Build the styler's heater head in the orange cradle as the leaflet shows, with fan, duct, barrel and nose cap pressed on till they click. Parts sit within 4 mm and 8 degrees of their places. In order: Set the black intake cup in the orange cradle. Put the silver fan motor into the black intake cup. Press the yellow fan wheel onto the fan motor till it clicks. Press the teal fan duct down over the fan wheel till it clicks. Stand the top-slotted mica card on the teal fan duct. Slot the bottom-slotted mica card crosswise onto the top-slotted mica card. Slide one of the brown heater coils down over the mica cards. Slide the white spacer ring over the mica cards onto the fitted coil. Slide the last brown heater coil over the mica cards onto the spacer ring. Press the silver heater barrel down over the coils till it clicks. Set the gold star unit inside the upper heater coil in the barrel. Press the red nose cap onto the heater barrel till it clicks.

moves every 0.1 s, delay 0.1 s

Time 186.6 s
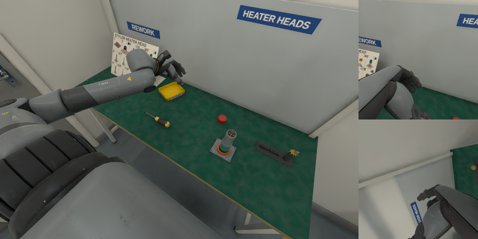C552 R626535282492432573532568566071t517487622i529605624m506544575r487540567e590598165 L503599388567575501501500400056t517490624i527417625m506417625r487460566e400571305 E535552

R533477495531490564500e508502511
R541490496530488567500e508502512
R545505499530488570500
R545520504529488572500
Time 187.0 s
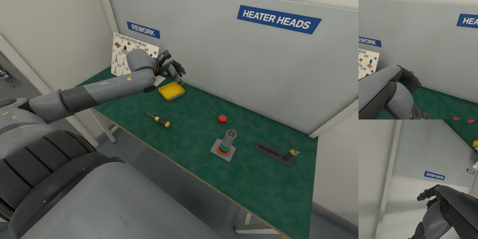C552 R643526280556429542466527590071t517487622i529605624m506544575r487540567e594598170 L503599388567575501501500400056t517490624i527417625m506417625r487460566e400571305 E535552

R543534510527489573500
R537546515525491573500
R528556518523494572500e509499511
R518563520521497570500e508498510
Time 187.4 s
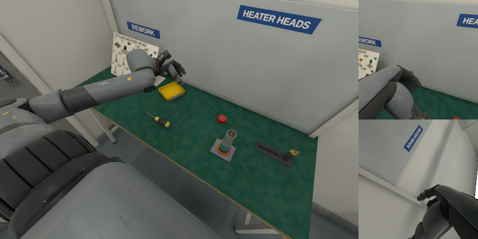C552 R662545285592502540467447578071t517487622i529605624m506544575r487540567e597597175 L503599388566575501501500400056t517490624i527417625m506417625r487460566e400571305 E535552

R508566521518500567500e508497509
R498566520514503564500e508497509
R490564518510505560500e508497508
R484559514507507554500e507497507
